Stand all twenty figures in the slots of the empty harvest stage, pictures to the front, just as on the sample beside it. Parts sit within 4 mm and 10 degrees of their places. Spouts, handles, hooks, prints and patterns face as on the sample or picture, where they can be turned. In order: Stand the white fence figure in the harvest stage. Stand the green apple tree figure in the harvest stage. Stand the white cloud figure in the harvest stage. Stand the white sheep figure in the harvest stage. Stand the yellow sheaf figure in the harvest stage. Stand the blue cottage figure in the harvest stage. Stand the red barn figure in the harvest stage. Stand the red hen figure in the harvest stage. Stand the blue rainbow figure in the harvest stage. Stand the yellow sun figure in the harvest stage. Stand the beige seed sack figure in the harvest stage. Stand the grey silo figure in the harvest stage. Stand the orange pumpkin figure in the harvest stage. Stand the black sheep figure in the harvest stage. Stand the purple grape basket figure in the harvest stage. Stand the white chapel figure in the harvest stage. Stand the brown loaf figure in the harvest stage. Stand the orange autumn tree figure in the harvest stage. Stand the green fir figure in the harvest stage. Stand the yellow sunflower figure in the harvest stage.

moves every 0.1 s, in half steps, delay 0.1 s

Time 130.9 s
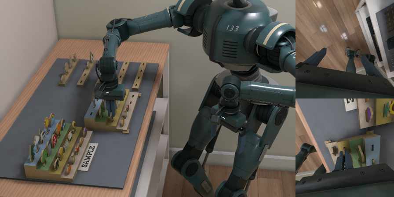C532 R454769647500600500401500515004e460714722 L555756580500600500436500577110e628704566

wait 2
R500504500
R500506500
R500510500
R502512499
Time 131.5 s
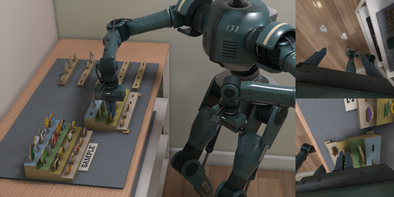C532 R454770647500600500401500515004e460715722 L555756580500600500436500577110e628704566

R502514499
R500514500
hold
hold
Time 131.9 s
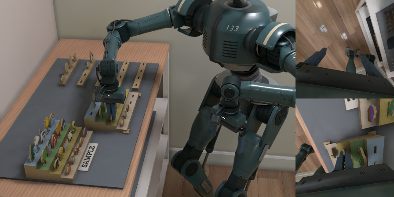C532 R454773647500600500401500515004e460716722 L555756580500600500436500577110e628704566

hold
R500500500500500500511
hold
hold
